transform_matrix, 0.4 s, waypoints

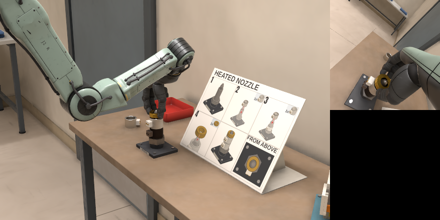R 583 -31 993, 1 0 -100, 29 96 1, 37, tips 19 28 149, 31 83 150, 7 84 150, -13 52 67. Camera -535 -1095 1561, 69 63 -34, 67 -74 -1
matrix: -0.956 0.295 0.006 0.583 0.295 0.956 0.005 -0.031 -0.004 0.006 -1.000 0.993; gripper: 0.037; thumb: 0.019 0.028 0.149; index: 0.031 0.083 0.150; middle: 0.007 0.084 0.150; ring: -0.013 0.052 0.067

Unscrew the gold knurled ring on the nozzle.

matrix: -0.943 0.332 0.002 0.584 0.332 0.943 0.001 -0.030 -0.002 0.001 -1.000 0.993; gripper: 0.039; thumb: 0.020 0.027 0.149; middle: 0.007 0.085 0.150; ring: -0.013 0.051 0.067
